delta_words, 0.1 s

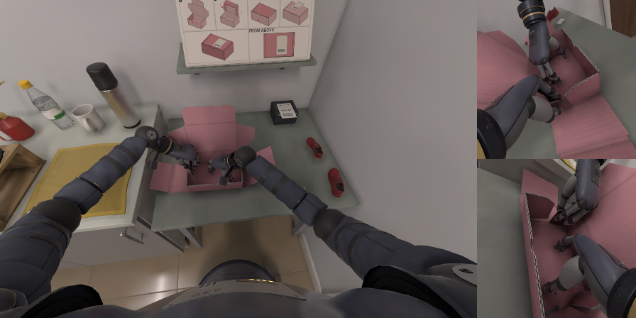R -75 656 394, -1 100 1, -84 -1 54, 83, tips 14 -3 124, 23 94 126, 5 95 125, -10 41 60, -21 40 54. L -200 631 418, 1 100 2, -99 1 -15, 0, tips 13 -38 124, 23 -49 125, 6 -51 124, -10 -43 55, -22 -42 51. Base. Head -3 54. Camera 672, 0 81 59, 100 0 0

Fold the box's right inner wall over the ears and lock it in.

R right 2 down 17 near 1 tipnear 1 close 3t501503501i500501500m501500501r500500502l500500502 L left 3 down 16 tipnear 2t504482493i497509496m500507497r500500501l500500500 B500500500 E499500
